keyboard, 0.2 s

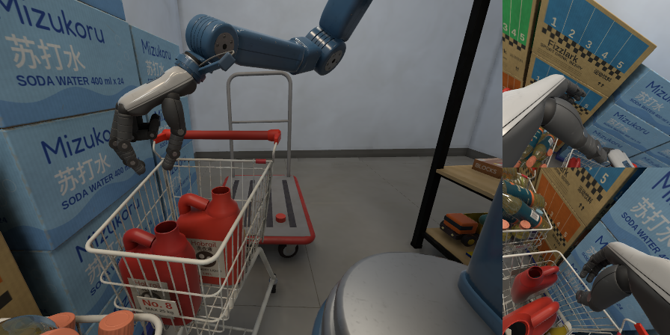R -209 150 450, -12 99 1, -90 -11 -42, 32, tips 22 40 177, 33 93 178, 9 93 178, -14 57 94, -31 55 85. L -168 -194 162, -36 44 82, 90 -5 43, 136, tips 21 15 175, 30 -148 177, 6 -149 178, -18 -150 173, -40 -147 146. Camera 810, -1 35 94, 100 3 0

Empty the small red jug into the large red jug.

R> a3 f9 s17 i1 q8 l3
